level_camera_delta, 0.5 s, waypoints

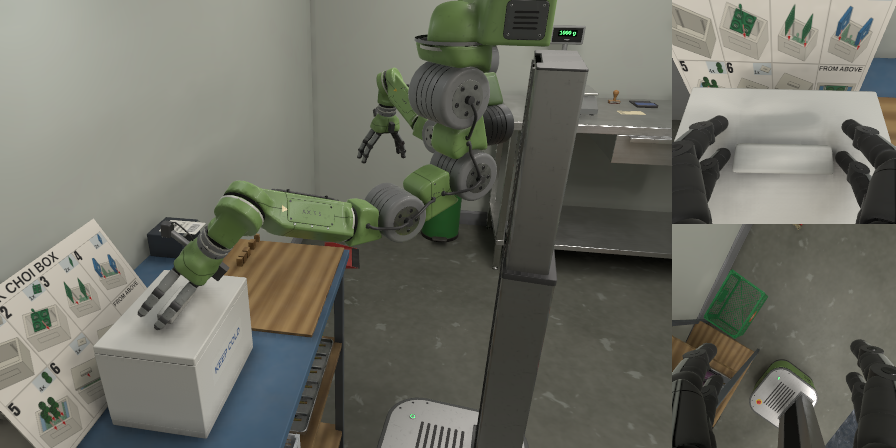R 152 572 1721, -7 99 13, 93 1 37, 126, tips 18 -74 147, 18 74 147, -18 74 147, -18 -74 147. L -316 550 829, -63 76 12, 18 0 98, 111, tips 18 64 146, 18 -63 147, -18 -65 147, -18 63 146. Base. Camera 759, 0 44 90, 100 1 0

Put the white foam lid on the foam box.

R500500500i500500500 L500460500500500500501t500500500i500500500m500500499r500501500 B500500500
